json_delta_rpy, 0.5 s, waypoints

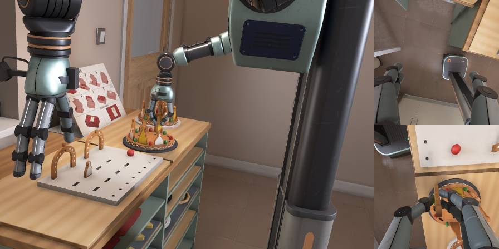R 339 -517 149, 3 0 -100, 98 -21 3, 3, tips 0 -10 145, 12 11 146, -12 10 146. L 387 344 344, 0 0 -100, 0 -100 0, 126, tips 0 75 145, 12 -74 147, -12 -74 147. Base. Camera 144 881 573, 6 -96 -29, -99 -9 10

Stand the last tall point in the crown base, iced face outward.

{"right": {"position": {"x": -31.9, "y": -98.6, "z": -37.1}, "rotation": {"roll": 0.0, "pitch": 1.6, "yaw": -0.1}, "grip": 0.00, "thumb": {"thumb_x": 0.0, "thumb_y": 10.7, "thumb_z": -5.2}, "index": {"index_x": 0.0, "index_y": -8.2, "index_z": -3.0}, "middle": {"middle_x": 0.0, "middle_y": -8.2, "middle_z": -3.3}}, "left": {"position": {"x": 0.1, "y": 0.8, "z": -0.3}}, "base": {"forward": -0.1, "left": 0.3, "turn_left": 0.0}}
